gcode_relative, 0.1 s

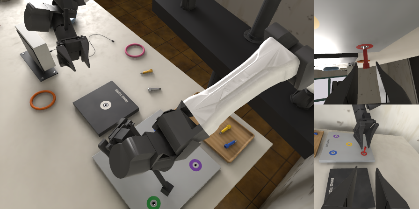R 613 -61 968, 8 93 -36, 99 -5 10, 36. L 628 167 857, 36 -73 -58, 90 44 1, 35. Camera 687 411 1406, -34 -48 -81, -85 53 4

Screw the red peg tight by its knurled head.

T1 G91 G1 X0.0 Y-0.1 Z0.0
T2 G91 G1 X-2.3 Y1.2 Z-2.4 A0.6 B1.0 C6.1 S35.3
